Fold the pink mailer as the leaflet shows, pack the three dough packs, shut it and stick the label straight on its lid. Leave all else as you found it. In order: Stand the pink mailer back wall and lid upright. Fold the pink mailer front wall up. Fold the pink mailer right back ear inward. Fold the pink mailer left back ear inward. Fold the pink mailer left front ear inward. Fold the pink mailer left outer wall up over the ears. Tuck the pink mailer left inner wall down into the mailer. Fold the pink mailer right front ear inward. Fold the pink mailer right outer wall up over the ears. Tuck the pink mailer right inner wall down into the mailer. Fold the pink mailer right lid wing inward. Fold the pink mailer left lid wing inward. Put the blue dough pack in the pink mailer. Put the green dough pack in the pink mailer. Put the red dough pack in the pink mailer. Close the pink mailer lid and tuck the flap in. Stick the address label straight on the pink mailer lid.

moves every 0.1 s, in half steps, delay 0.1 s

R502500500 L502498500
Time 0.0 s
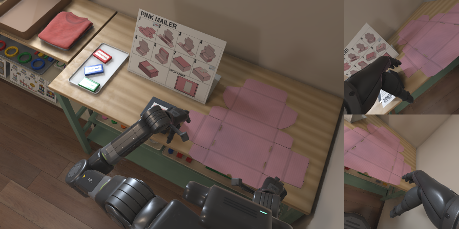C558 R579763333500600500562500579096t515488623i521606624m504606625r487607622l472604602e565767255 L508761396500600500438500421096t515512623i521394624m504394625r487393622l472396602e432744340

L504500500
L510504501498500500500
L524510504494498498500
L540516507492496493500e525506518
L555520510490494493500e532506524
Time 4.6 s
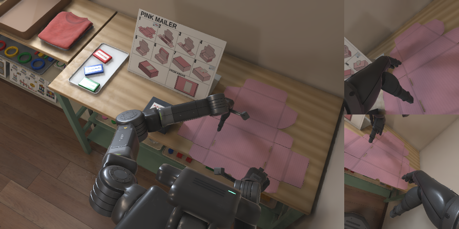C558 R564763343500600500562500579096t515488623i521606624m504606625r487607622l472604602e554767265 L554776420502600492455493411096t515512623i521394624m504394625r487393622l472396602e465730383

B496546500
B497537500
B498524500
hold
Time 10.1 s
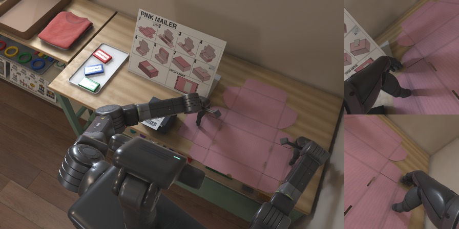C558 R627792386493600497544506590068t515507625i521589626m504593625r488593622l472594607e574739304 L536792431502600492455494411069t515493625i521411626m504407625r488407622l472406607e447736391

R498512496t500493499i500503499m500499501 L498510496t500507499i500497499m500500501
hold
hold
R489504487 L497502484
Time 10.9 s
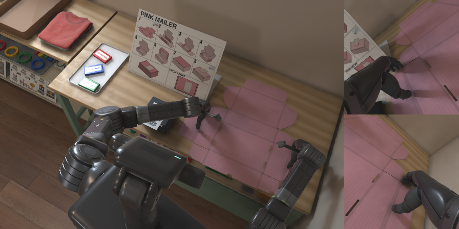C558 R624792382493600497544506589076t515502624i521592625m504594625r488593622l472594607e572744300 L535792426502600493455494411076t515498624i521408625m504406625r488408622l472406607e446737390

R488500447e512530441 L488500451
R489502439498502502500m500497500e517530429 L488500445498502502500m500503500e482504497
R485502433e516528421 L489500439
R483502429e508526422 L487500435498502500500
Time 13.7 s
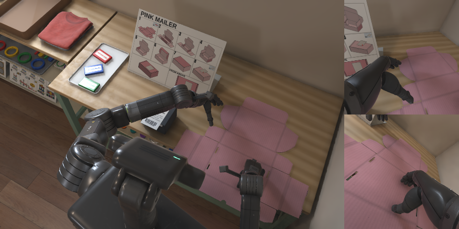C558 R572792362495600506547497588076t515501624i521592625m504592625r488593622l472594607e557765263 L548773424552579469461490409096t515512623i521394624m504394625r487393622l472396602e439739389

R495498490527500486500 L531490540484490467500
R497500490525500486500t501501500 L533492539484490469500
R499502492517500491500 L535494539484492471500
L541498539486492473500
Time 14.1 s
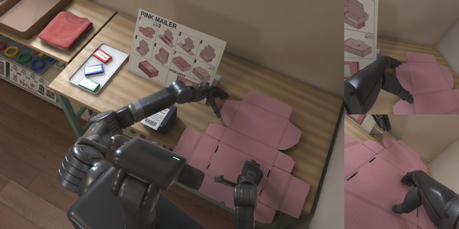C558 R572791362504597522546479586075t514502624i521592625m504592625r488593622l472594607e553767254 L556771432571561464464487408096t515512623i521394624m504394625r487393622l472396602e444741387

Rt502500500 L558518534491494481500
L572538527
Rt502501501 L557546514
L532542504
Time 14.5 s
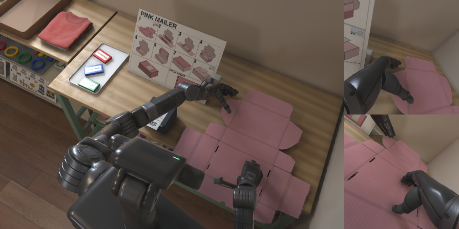C558 R572791362504597523546477586076t514501624i521592625m504592625r488593622l472594607e552767252 L568775439578551463465486407096t515512623i521394624m504394625r487393622l472396602e458740386

L514542499
R498502498 L512536501
Rt502501500 L508522501
hold
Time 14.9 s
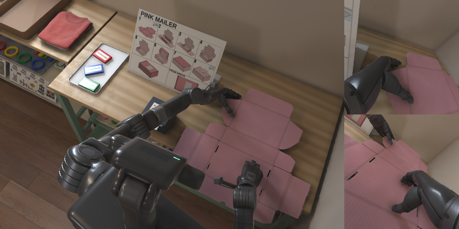C558 R572791361504597523546477586075t515502625i521592625m504592625r488593622l472594607e552767252 L571783440578551463465486407096t515512623i521394624m504394625r487393622l472396602e468740383

hold
L498500498
L502500498
L515500491
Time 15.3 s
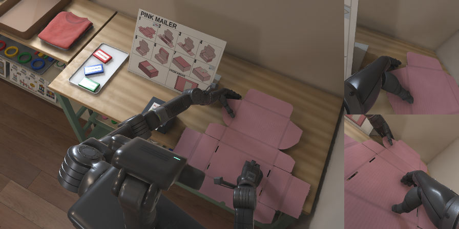C558 R572791361504597523546477586075t515502625i521592625m504592625r488593622l472594607e552767252 L572784440578551464466486407096t515512623i521394624m504394625r487393622l472396602e469739383

L529498482
L538500477
R500502500500500500500 L536500481
R502504502492500505500 L523500488
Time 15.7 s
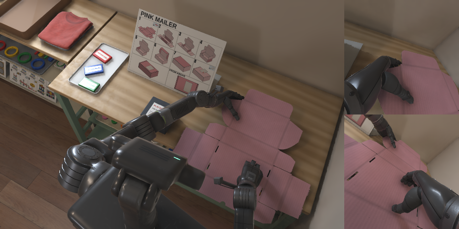C558 R572791361504597523546477586075t515502625i521592625m504592625r488593622l472594607e552767252 L578784436578551463465486407096t515512623i521394624m504394625r487393622l472396602e473739382

R504508504481500511500 L508498495
R504510506475500512500t502501500
R502512504473500514500
R502514504473500516500
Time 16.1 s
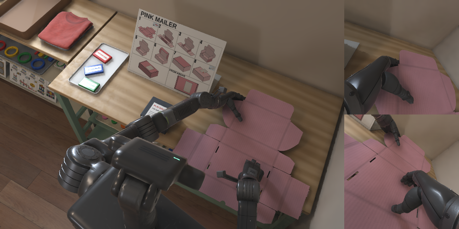C558 R572792362498599511547491588076t515501624i521592625m504592625r488593622l472594607e555766258 L579784436578551464466486407096t515512623i521394624m504394625r487393622l472396602e476738381

R502516504473500514500e529486544 L498492498500502500500i501501500
R500516500481500511500t501501500e526490526 L492456493502510502500
Rt499500500m501502502 L483418485504518504500
Rt498500500 L476400476506522506500e433484541
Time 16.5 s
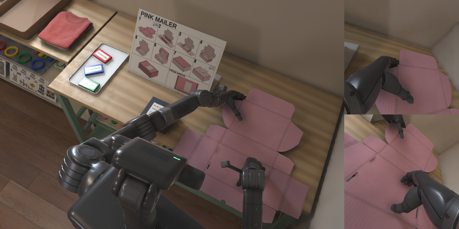C558 R573792363492600499547505588074t517502624i521592625m504590623r488593622l472594607e560764267 L578779435576552461462486409096t515512623i520395624m504394625r487393622l472396602e474738382

R497518492m501503503 L470398468506526506500
Rm501504503 L469402462508528507500
Rm501504504 L465404457508530505500
L462410449508532505500i502500500
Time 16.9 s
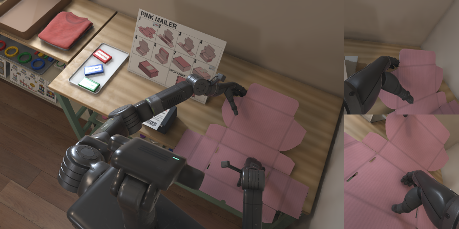C558 R573791363492600499547505588074t515502624i521592625m504590624r488593622l472594607e560764267 L572760427565558451447488416096t515512623i520394624m504394625r487393622l472396602e461735390

Rm501505503 L458416443510532505500
L455424436510534505500i502501500
Rm501506503 L453432430510534505500i501503501
L449442426512534505500i501504501e457478517
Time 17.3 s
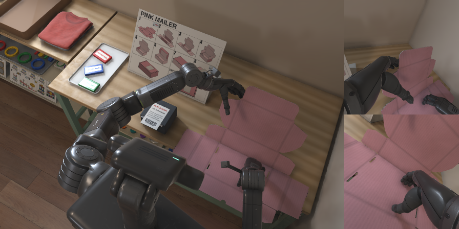C558 R573791363492600499547504588074t515502624i521592625m504590625r488593622l472594607e560764266 L562745415551564442431491428096t515512623i521394624m504394625r487393622l472396602e451731394

Rm501507502 L448452420512534505500i501505502e455478515
L446466418512536505500i500505502e459484509
L446474414514536505500i500506502
Rm501507502 L446488416516536505500i500506501
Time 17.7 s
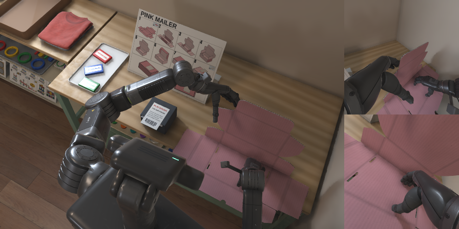C558 R572791363492600499547504588074t515502624i521592625m504591625r488593622l472594607e560764266 L550736399535571438416494446096t515512623i522398625m504394625r487393622l472396602e442727397

L446498416516536505500i500505501
Rm501508502 L448512416514536503500i500504501
L450520418514534503500i499505501
L461524435512528503500
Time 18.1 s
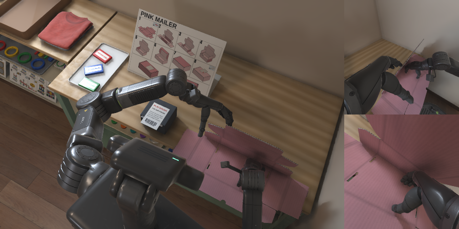C558 R572791363492600499547504588074t515502624i521592625m504591625r488593622l472594607e560764266 L538737381518578440406497467096t515512623i521403626m504394625r487393622l472396602e435726396

L473522454508520501500i500502500
L488514475504512500500
Rm501508501
hold
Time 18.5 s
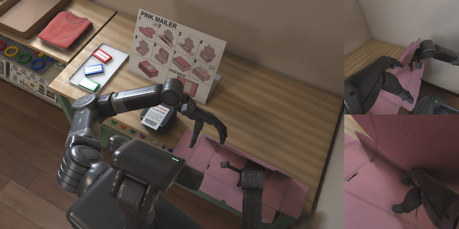C558 R572791363492600499547504588074t515502624i521592625m504591625r488593622l472594607e560764266 L533741372510582443402498479096t515512623i521404626m504394625r487393622l472396602e431728395

hold
Rm501508502
L506496506498498500500
L523484536492486499500
L545472570486472499500i500501501
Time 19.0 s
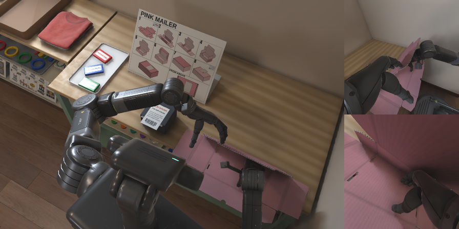C558 R572791363492600499547504588075t515502624i521592625m504592625r488593622l472594607e560764266 L533740373511581443403497478096t515512623i521404626m504394625r487393622l472396602e431728395

Rm501508502 L557474591484464499500i500501501
L561484595482464499500
L563498595482464497500
L563512593484464497500i499500499
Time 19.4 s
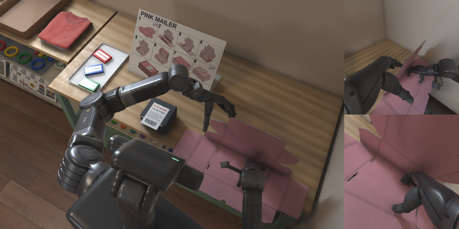C558 R572791363492600499547504588075t515502624i521592625m504592625r488593622l472594607e560764266 L545735391526573437410494456096t515512623i521405627m504394625r487393622l472396602e437727397

Rm500509501 L561534591488464495500i499499499
L558550587490468495500i500497499
L556562584490470495500i500497500
Rm501509502 L556562582490470495500i501493499e547512489
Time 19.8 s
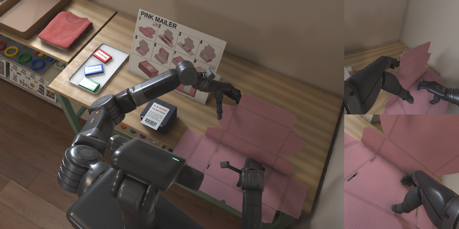C558 R572791363492600499547504588075t515502624i521592625m504592625r488593622l472594607e560764266 L557742409543567439423492437096t515512623i520403626m504394625r487393622l472396602e446729396

L548560582490470495500i501493498
R500516496 L530554580492474495500
R503496492 L482538575496484498500i500497499
R507472488m501509502 L435520563500492500500
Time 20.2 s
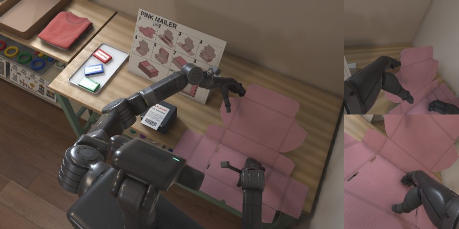C558 R572791363492600499547505588075t515502624i521592625m504592625r488593622l472594607e560764266 L566753425556561443435489425096t515512623i521398626m504394625r487393622l472396602e456731393

R509452489 L409504541
R507442488m499496499 L408494517
R505460490m499492498 L412490503
L418492500
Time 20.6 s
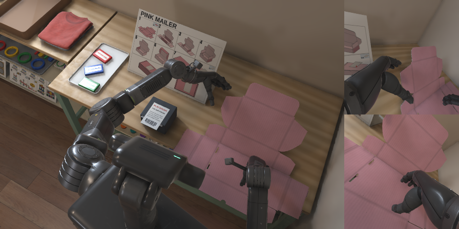C558 R574782361490599497547508588078t515502624i521592625m504598626r488593622l472594607e563762268 L548754433557561445437490423096t515512623i521394624m504394625r487393622l472396602e445732394

L448496500
Rm500499500
L500498498
hold
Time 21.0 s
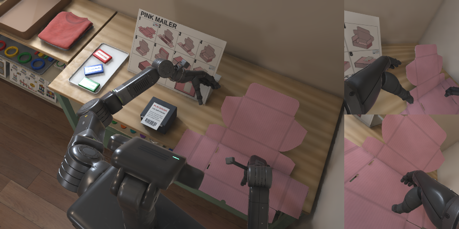C558 R574782360490599496547508588075t515502624i521592625m504593625r488593622l472594607e563762268 L539754434557561445437490423096t515512623i521394624m504394625r487393622l472396602e435732393

hold
hold
B496500505
B483500517
R498496496 B467500533
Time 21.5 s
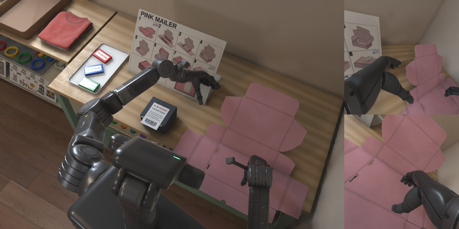C558 R574782361490599496546508588075t515502624i521592625m504592625r488593622l472594607e563762268 L539754434557561445437489423096t515512623i521394624m504394625r487393622l472396602e434732393

B455499545
B451499550
B455499545
B469499531
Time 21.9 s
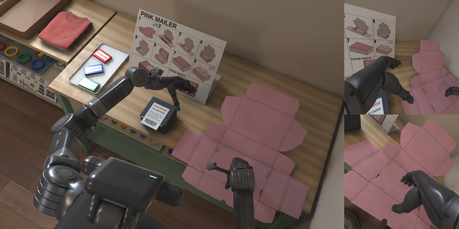C558 R554781356491599495536508593075t515502624i521592625m504592625r488593622l472594607e555762264 L511753425563561452446490416096t515512623i521394624m504394625r487393622l472396602e412732373

B487499513
hold
hold
hold
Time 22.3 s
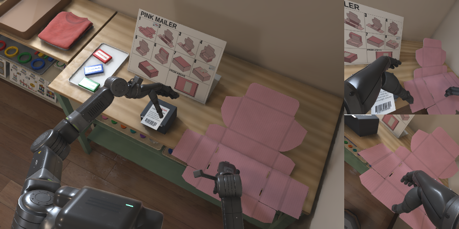C558 R546781354491599495531508595075t515502624i521592625m504592625r488593622l472594607e552762262 L499753420565561456451490413096t515512623i521394624m504394625r487393622l472396602e404732363

hold
hold
hold
hold
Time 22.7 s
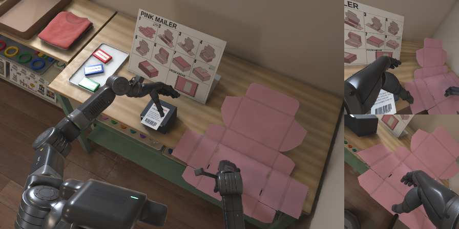C558 R546781354491599495531508595075t515502624i521592625m504592625r488593622l472594607e552762262 L499753420565561455451490414096t515512623i521394624m504394625r487393622l472396602e404732363

hold
hold
hold
R498498496
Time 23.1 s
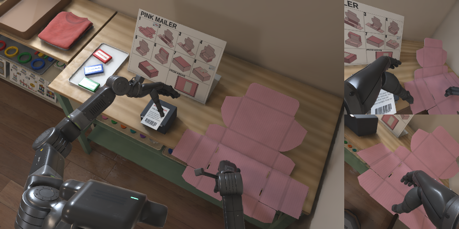C558 R546782355491599494531508595075t515502624i521592625m504592625r488593622l472594607e552762262 L500754421565561455451489414096t515512623i521394624m504394625r487393622l472396602e404732363

R496502494502494502500
R493510487502486506500e493506483
R489516481505476510500e486510471
R486518475509470513500e481514460
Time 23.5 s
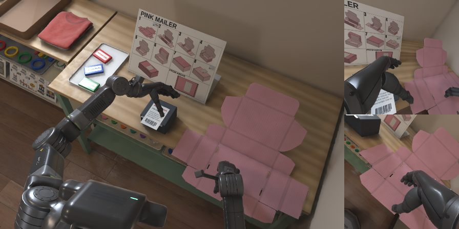C558 R546782354489599494526508596075t515502624i521592625m504592625r488593622l472594607e552762260 L499754421565561455451490414096t515512623i521394624m504394625r487393622l472396602e404732363

R486518469515466513500e480514450
R487516463521462512500e476514440
R493512461529464510500e473514434
R501506460535468509500e471510430
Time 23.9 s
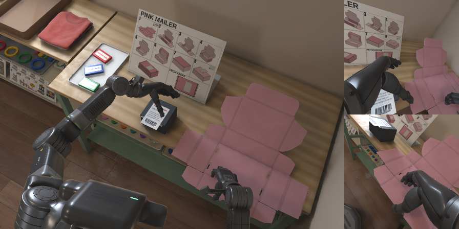C558 R542786348481598500502500600075t515502624i521592625m504592625r488593622l472594607e547765251 L499754420565561455451490414096t515512623i521394624m504394625r487393622l472396602e404732363

R511502457540474505500e469506426
R523496456542480499500e469502426
R531492456542488495500e471498428
R539490459539496491500e473494434
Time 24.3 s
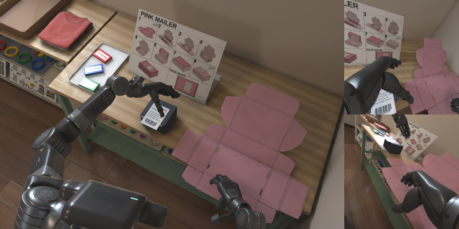C558 R544787341476594523483473595075t515502624i521592625m504592625r488593622l472594607e541767235 L499754420565561455451490414096t515512623i521394624m504394625r487393622l472396602e404732363

R543488459535502489500e474492440
R541488463529504488500e480492450
R536490469521504488500e485492461
R528494478515504491500
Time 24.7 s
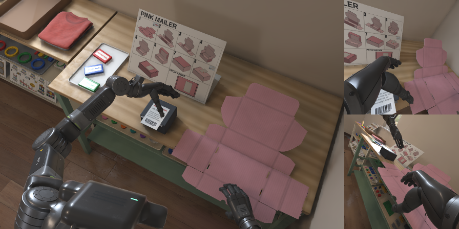C558 R552784334482587546480451585075t515502624i521592625m504592625r488593622l472594607e536765223 L499754420565561455451490414096t515512623i521394624m504394625r487393622l472396602e404732363

R517496487508504495500
hold
hold
hold
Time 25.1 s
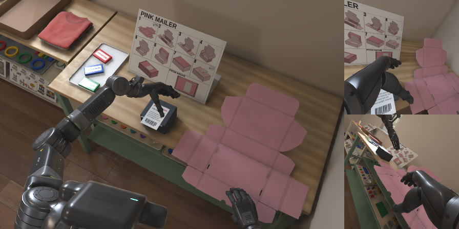C558 R556783331487584552480446582075t515502624i521592625m504592625r488593622l472594607e535764219 L499754420565561455451490414096t515512623i521394624m504394625r487393622l472396602e404732363

hold
hold
R502500500
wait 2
R500506500i500498500l501498501 L502498496502502500500t500496501i500501500m500501500
R496542504t500506500i500493500m500494500r500494500l501490502 L511500485508512503500t500491501i500506501m500505500r500506500l500504502
R493576508t500511500m500488500r500488500l500491502 L522500472516524507500t500492501i500508501m500505500r500510500l500507504
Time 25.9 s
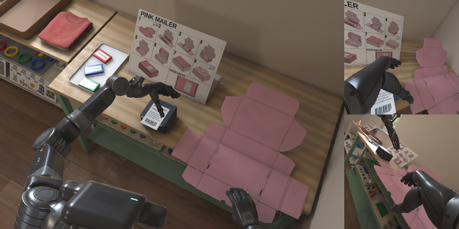C558 R557784331487584552480446582075t515502624i521591625m504592625r488593622l472594608e535764219 L500754420565561455450490414096t515512623i521394624m504394625r487393622l472396602e404732363

R495562508i500494500 L531500464521528510500t500495501i500508501m500505500r500504500
R500524504t500504500i500494500m500495500r500495500l500498500 L533500462521530510500i500504500m500505500r500504500l500501500
Ri500498500r500499500 L531502460521530510500m500505500l501501501
Rt500507499i500496500m500498499 L529500462521530508500
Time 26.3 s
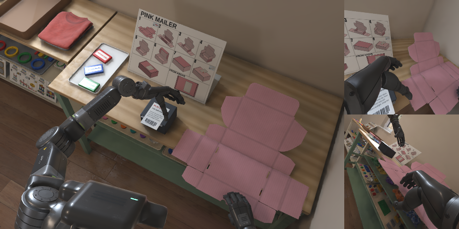C558 R556795332487584552480446582055t515512624i521583625m504581625r488581622l472584610e533765221 L505755414553571453436497423086t515503625i521404625m504400625r487401622l472402606e408732364

Rt500501500i500499500m500499500 L529500462521530508500t500500499
Rt500504500i500497500m500498500 L529500460521532510500t500498500i500503500m500502500
Rt500498500i500500501m500500501 L529500460521530510500t500499500i500500501m500501500
Ri500500501 L529500460521530510500i500499500
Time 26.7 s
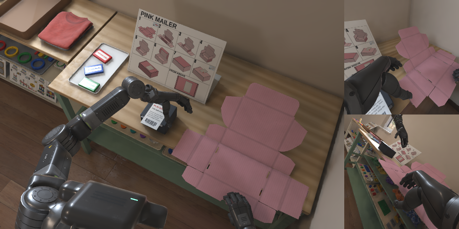C558 R556795332487584552480446582050t515515624i521580625m504580625r488581622l473583610e533765221 L510755406538581455421503439083t515503625i521405625m504404625r488403622l473403606e412731366

Ri500501500m500501500 L529502460521530510500m500499500
L529500460519530507500
L529502460519530507500
L529500460521530508500
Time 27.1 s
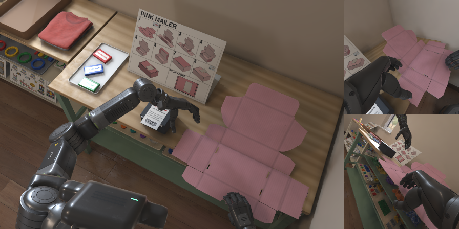C558 R556795332487584552480446582052t515513624i521580626m504580625r488581622l473583610e533765221 L515756398523589461409505459083t515502625i521404625m504404625r488403622l473403606e418729367

L529500458521530510500
L529502460521530510500
L529500460521530508500
L529504460521530508500
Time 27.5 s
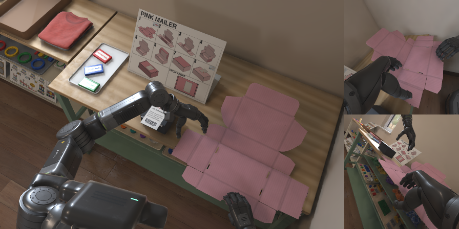C558 R556795332487584552480446582052t515513624i521581625m504581625r488581622l473583610e533765221 L521757390510595471402504480083t515502625i521404625m504404625r488403622l473403606e424728368

L537510465522530506500
L548520470522530502500
L558530476522530498500
L566536481522530496500
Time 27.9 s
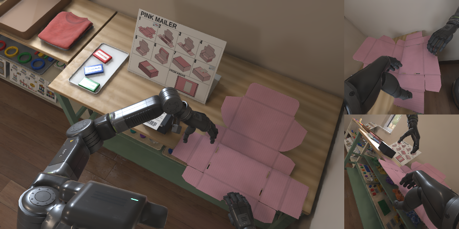C558 R556795332487584552480446582052t515513624i521581625m504581625r488581622l473583610e533765221 L528760384501599485400502501083t515502625i521404625m504404625r488403622l473403606e432727368

L569540483521530494500
L567540485521530494500
L567540485523530494500
L567540485523530494500
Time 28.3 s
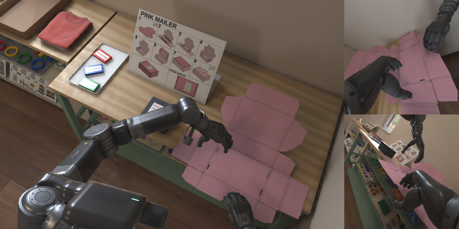C558 R556795332487584552480446582052t515513624i521581625m504581625r488581622l473583610e533765221 L543768381503600500403503524083t515502625i521404625m504404625r488403622l473403606e446728365

L565544485521528494500
L559552488519526493500
L548570498e563492469
L534584505504506498500e561486468
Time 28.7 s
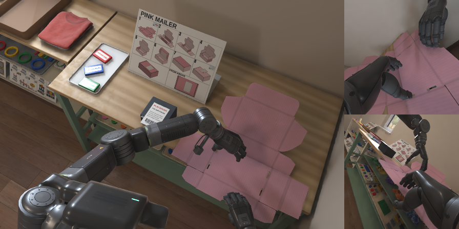C558 R556795332487584552480446582052t515513624i521581625m504581625r488581622l473583610e533765221 L556778378508599513410501543083t515502625i521404625m504404625r488403622l473403606e460728359

R498498500 L517570509e546488475
L505542508e527496482
L500526506e517498487
L498522504e515498487
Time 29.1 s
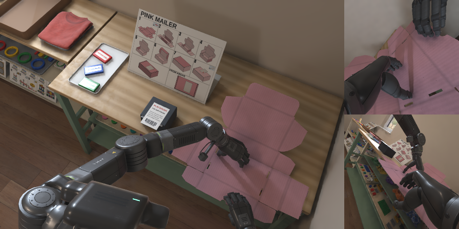C558 R556795332487584552480446582052t515513624i521581625m504581625r488581622l473583610e533765221 L562792380509599515411501546083t515502625i521404625m504404625r488403622l473403606e470725354

L496522504e509498489
Lt499497500
hold
hold
